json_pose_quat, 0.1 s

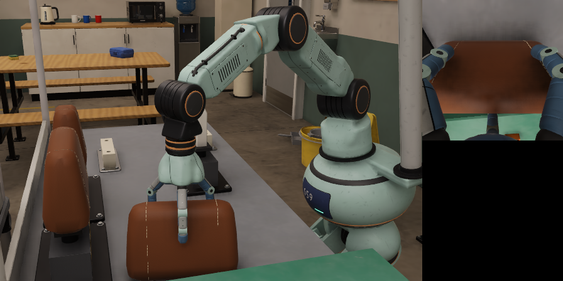R 540 272 113, 0 0 -100, -71 71 0, 121, tips 0 -69 147, 59 34 147, -59 34 146. Base. Camera 782 1084 566, -33 -89 -31, -94 35 1
{"arm": {"position": [0.540, 0.272, 0.113], "rotation": [0.001, -0.382, 0.924, -0.002], "gripper": 0.121, "thumb": [0.000, -0.069, 0.147], "index": [0.059, 0.034, 0.147], "middle": [-0.059, 0.034, 0.146]}, "base": [0.000, 0.000, 0.000]}

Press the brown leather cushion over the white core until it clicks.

{"arm": {"position": [0.540, 0.272, 0.102], "rotation": [0.002, -0.381, 0.924, -0.002], "gripper": 0.122, "thumb": [0.000, -0.069, 0.146], "index": [0.060, 0.034, 0.146]}}
